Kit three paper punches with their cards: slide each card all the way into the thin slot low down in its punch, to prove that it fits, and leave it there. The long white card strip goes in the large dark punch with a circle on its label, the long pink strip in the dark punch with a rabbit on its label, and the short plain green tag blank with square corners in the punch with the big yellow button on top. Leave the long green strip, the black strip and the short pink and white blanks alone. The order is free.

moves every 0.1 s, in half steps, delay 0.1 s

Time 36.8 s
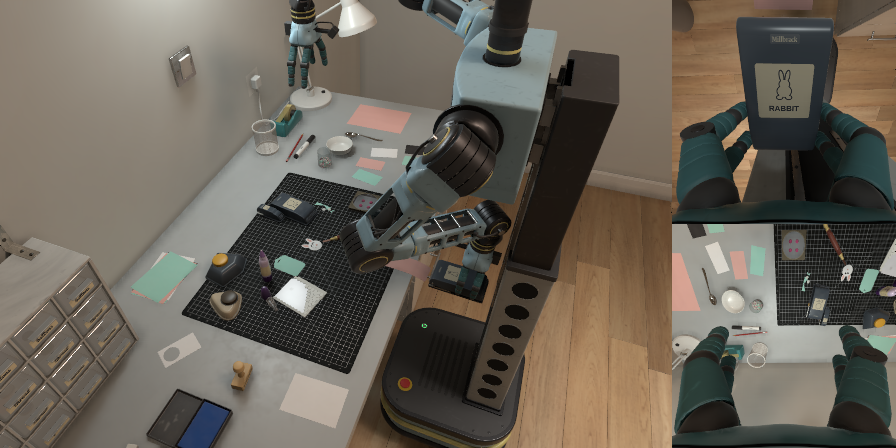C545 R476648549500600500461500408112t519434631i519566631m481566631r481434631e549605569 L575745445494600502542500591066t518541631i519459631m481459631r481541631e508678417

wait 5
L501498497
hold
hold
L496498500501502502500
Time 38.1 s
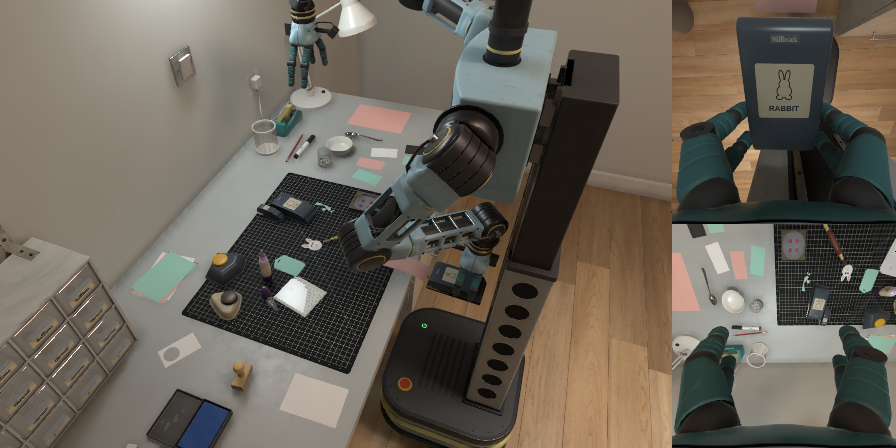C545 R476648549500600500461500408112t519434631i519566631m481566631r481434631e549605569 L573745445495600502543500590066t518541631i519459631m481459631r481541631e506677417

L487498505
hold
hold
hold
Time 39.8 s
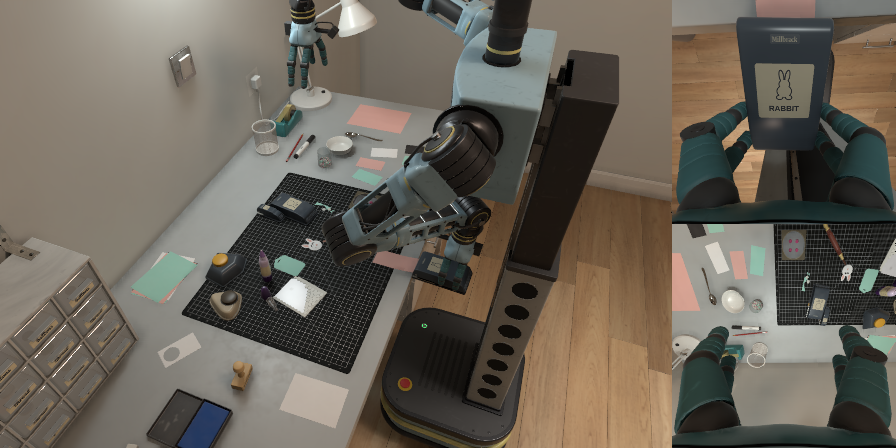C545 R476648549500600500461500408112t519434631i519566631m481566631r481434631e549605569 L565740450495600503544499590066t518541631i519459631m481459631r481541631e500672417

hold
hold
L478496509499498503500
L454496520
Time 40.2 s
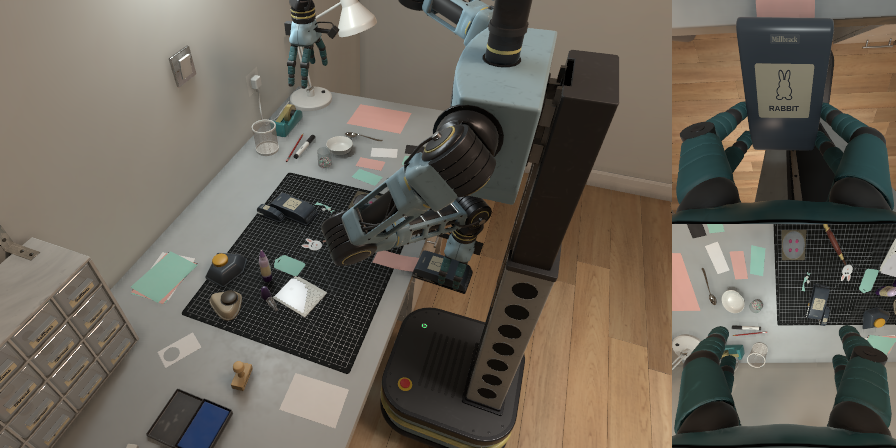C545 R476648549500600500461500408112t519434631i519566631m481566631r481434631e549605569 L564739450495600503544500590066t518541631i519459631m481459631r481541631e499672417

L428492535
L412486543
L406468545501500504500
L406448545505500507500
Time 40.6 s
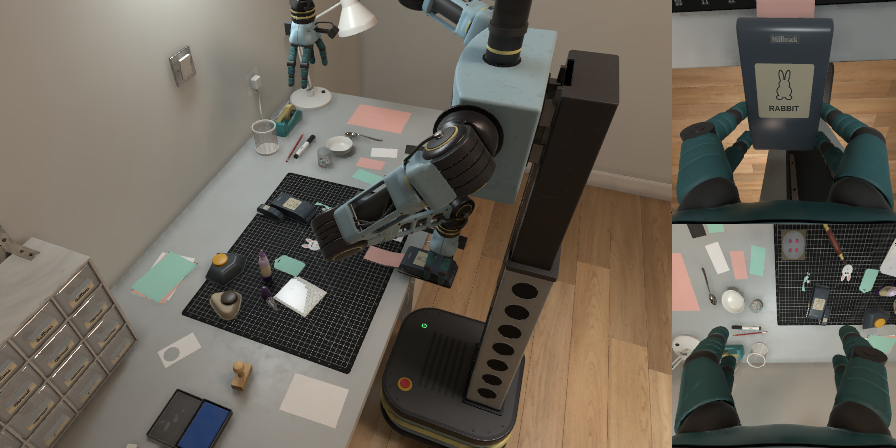C545 R476648549500600500461500408112t519434631i519566631m481566631r481434631e549605569 L554738455495600502543501590066t518541631i519459631m481459631r481541631e495667416

L406424545506500510500
L405406548507498512500
L408398549505490513500e455426496
L414400549504482511500
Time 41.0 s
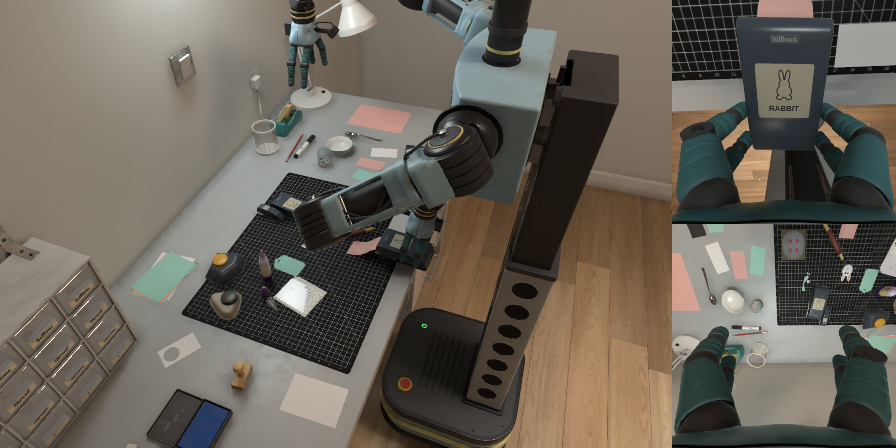C545 R476648549500600500461500408112t519434631i519566631m481566631r481434631e549605570 L537725463490599505542500591066t518541631i519459631m481459631r481541631e485655413

L430420534503470507500
L441442514502462506500
L453466490501454504500
L460482475501450502500
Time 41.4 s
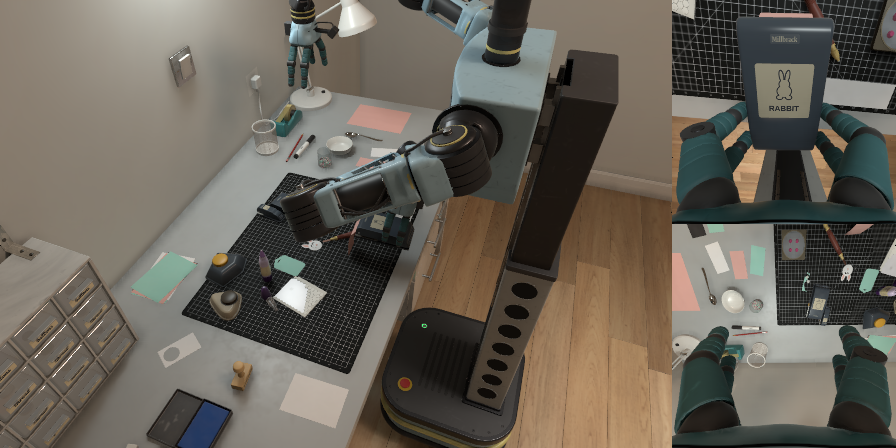C545 R476648549500600500461500408112t519434631i519566631m481566631r481434631e549605570 L528715467486599504528500596066t518541631i519459631m481459631r481541631e483649412

L465492464501448502500
L468496461499448503500
L467498459499448503500
L469498459499448503500
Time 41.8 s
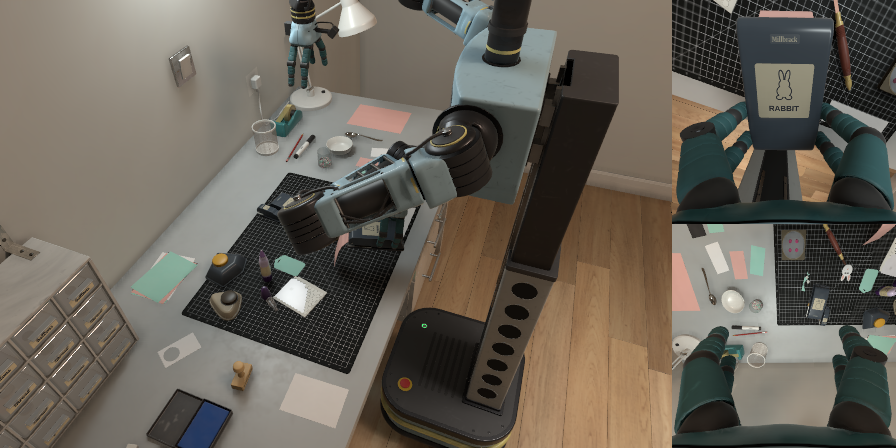C545 R476648549500600500461500408112t519434631i519566631m481566631r481434631e549605570 L521714461485599500498500600066t518541631i519459631m481459631r481541631e482649403

L469498459499448503500
L469498459498448501500
L467498459500446500500
L467496459501446502500
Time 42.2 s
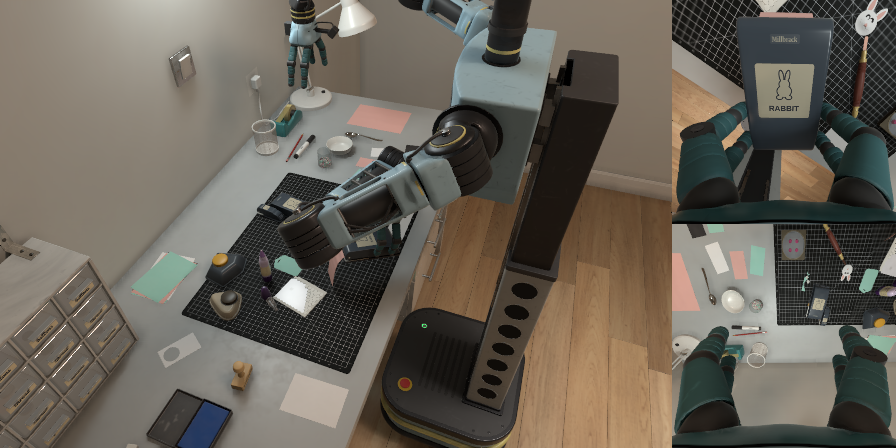C545 R476648549500600500461500408112t519434631i519566631m481566631r481434631e549605570 L517714456486599496473501596066t518541631i519459631m481459631r481541631e483648396

L467498459499448503500
L469498459499448503500
L469498460499448503500
L469496460499448503500
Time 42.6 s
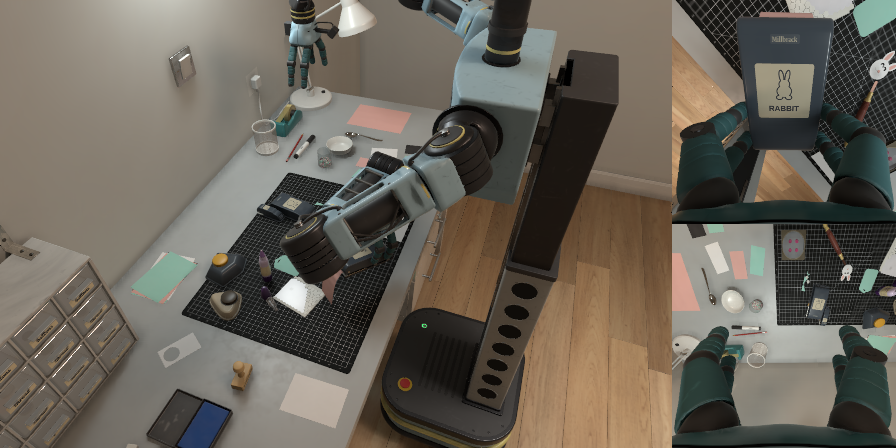C545 R476648549500600500461500408112t519434631i519566631m481566631r481434631e549605570 L511714449488599491444500583066t518541631i519459631m481459631r481541631e486647385

L468496461499448503500
L467496459498448501500e513480456
L467498459500446500500e516478457
L467498459500446500500
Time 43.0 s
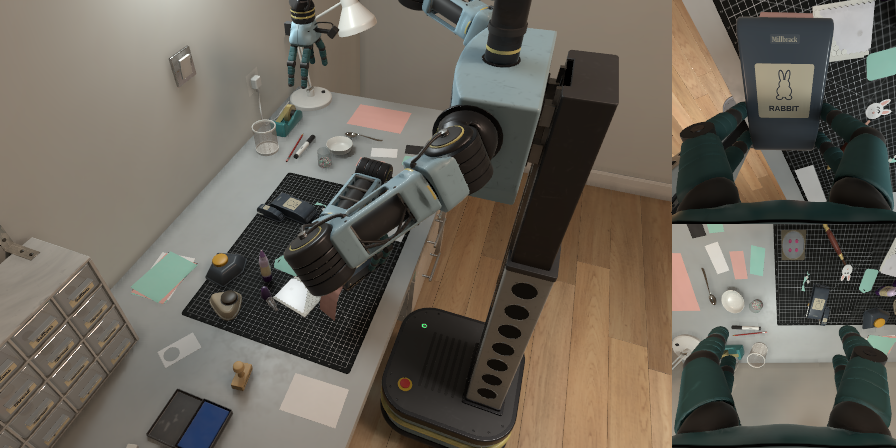C545 R476648549500600500461500408112t519434631i519566631m481566631r481434631e549605570 L506714443490599488426500567066t518541631i519459631m481459631r481541631e488645380

L469498459498448501500
L468496461499448503500
L468496461499448503500
L468498461499448503500
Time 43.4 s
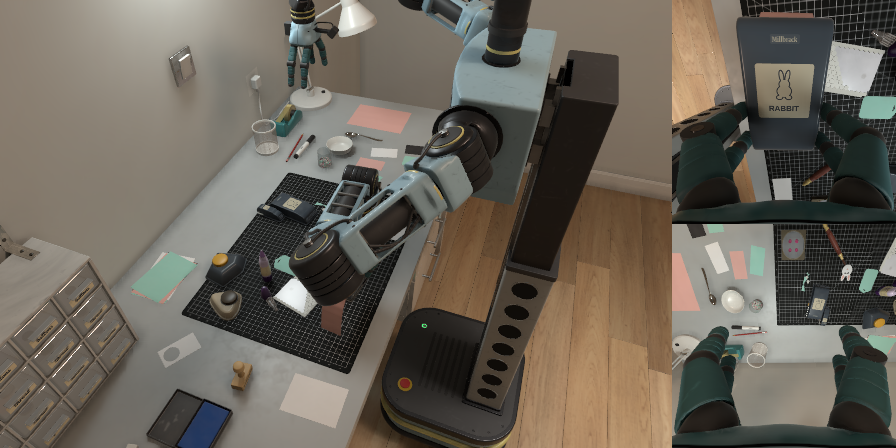C545 R476648549500600500461500408112t519434631i519566631m481566631r481434631e549605570 L501714436494599486409500541066t518541631i519459631m481459631r481541631e492641371

L467498459498448501500
L469498459498448501500
L467496459498448501500
L470496462498450501500
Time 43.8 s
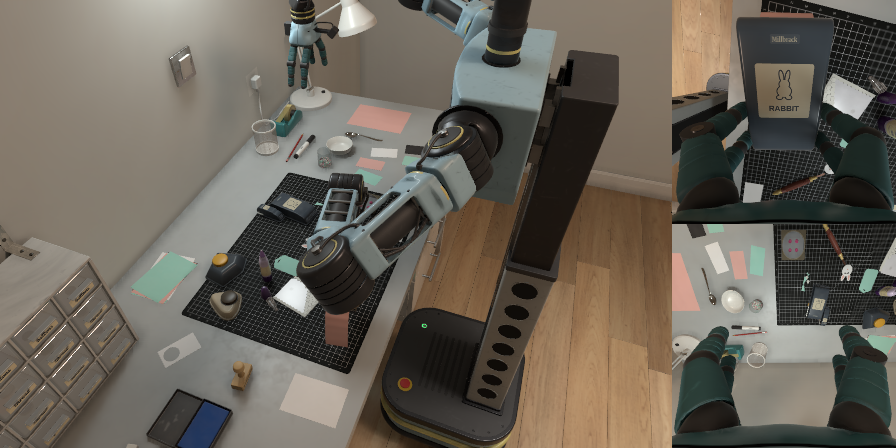C545 R476648549500600500461500408112t519434631i519566631m481566631r481434631e549605570 L495714430498599485401500514066t518541631i519459631m481459631r481541631e495638365

L478496472498462501500
hold
hold
hold
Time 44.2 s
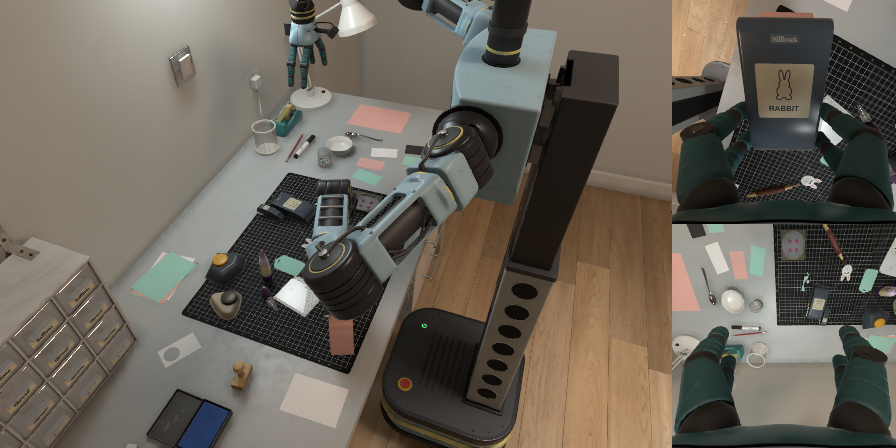C545 R476648549500600500461500408112t519434631i519566631m481566631r481434631e549605570 L493714426501599484400500497066t518541631i519459631m481459631r481541631e497637362

hold
L506512500
L512526502
L512536515
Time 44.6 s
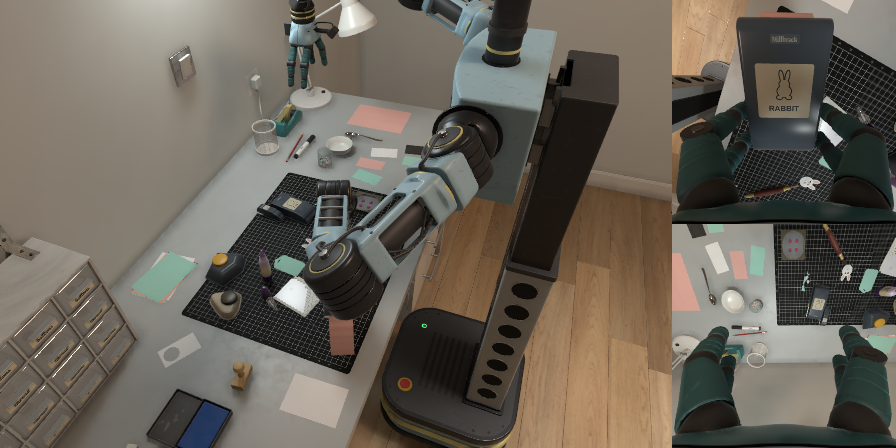C545 R476648549500600500461500408112t519434631i519566631m481566631r481434631e549605570 L493716426501599484400500497066t518541631i519459631m481459631r481541631e497638363

L507538529
L504538543
L502538549503500501500
L502540549505500502500e478528543
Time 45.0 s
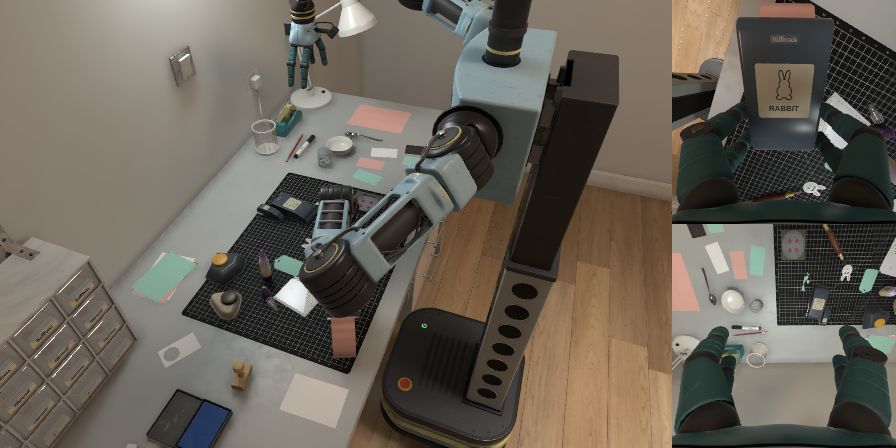C545 R476648549500600500461500408112t519434631i519566631m481566631r481434631e549605569 L494722431501599484400500497066t518541631i519459631m481459631r481541631e495641366

L503544546507502502500
L503546540509502501500
L502548533511500500500
L502546527512500502500
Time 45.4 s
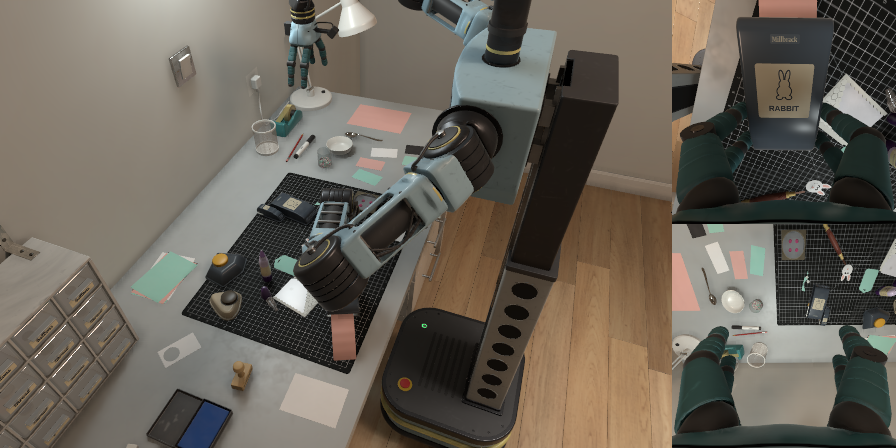C545 R476648549500600500461500408112t519434631i519566631m481566631r481434631e549605570 L493730438500599488400500498066t518541631i519459631m481459631r481541631e492647374

L501544519512500502500
L503540512509500501500
L502534506
L504522494
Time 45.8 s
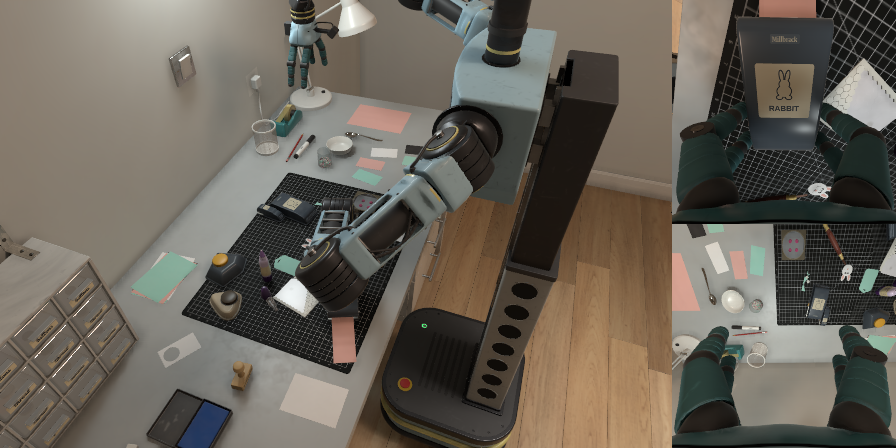C545 R476648549500600500461500408112t519434631i519566631m481566631r481434631e549605570 L493737441500600493400500498066t518541631i519459631m481459631r481541631e493650375

L503512481
L503502469
L503500458
L503498452
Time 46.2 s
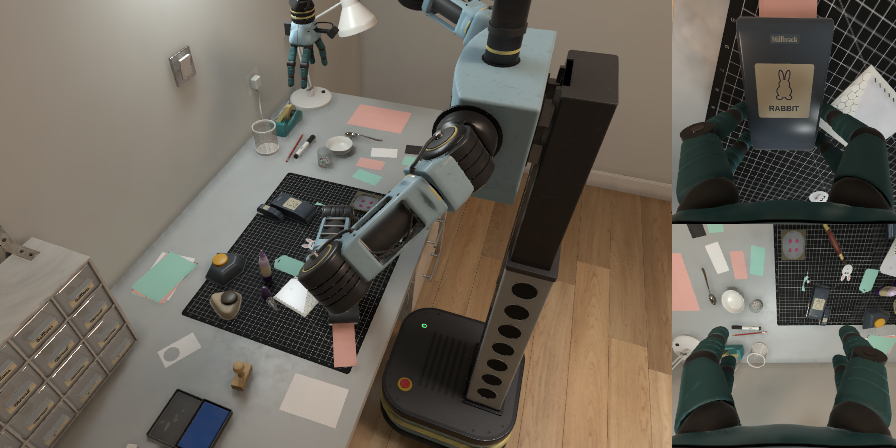C545 R476648549500600500461500408112t519434631i519566631m481566631r481434631e549605570 L493739438500600494400500497066t518541631i519459631m481459631r481541631e494650374

L503498447
L504496449
L503496454
L502498463
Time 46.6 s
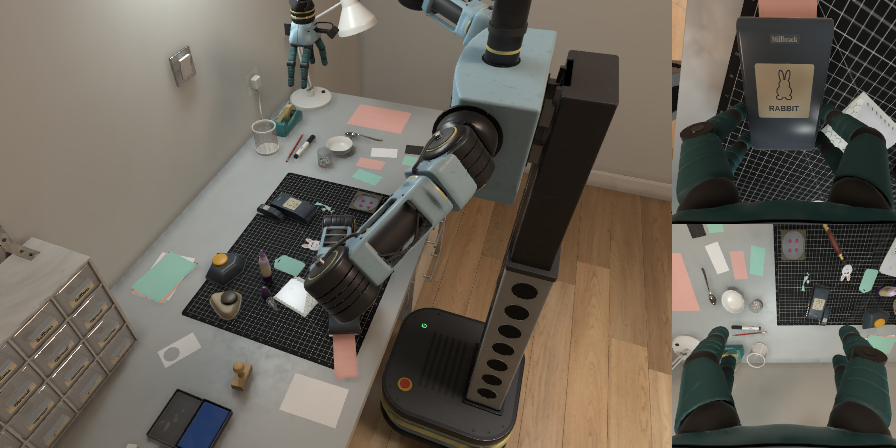C545 R476648549500600500461500408112t519434631i519566631m481566631r481434631e549605570 L494739429500600494400500497066t518541631i519459631m481459631r481541631e497646366

L502500473
hold
L502502493
hold
